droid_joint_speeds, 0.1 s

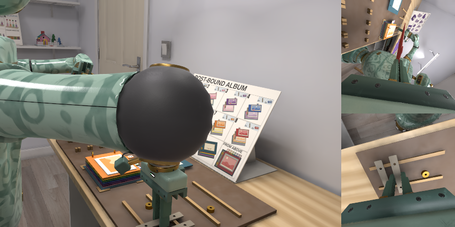R joints 124 66 -126 131 -120 85 -141, 398 -286 29, 0 0 -100, 0 100 0, 17. L joints 55 78 -36 94 -60 113 -18, 422 320 220, -20 -95 -25, 19 -29 94, 1. Torso joints 219. Camera 111 -741 401, 53 81 -25, 84 -54 5

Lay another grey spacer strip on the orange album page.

[0.16, -0.12, 0.18, 0.09, 0.18, 0.22, 0.07, 1.00, 0.00, 0.00, 0.00, -0.01, -0.01, 0.01, -0.01, 1.00, 0.000]
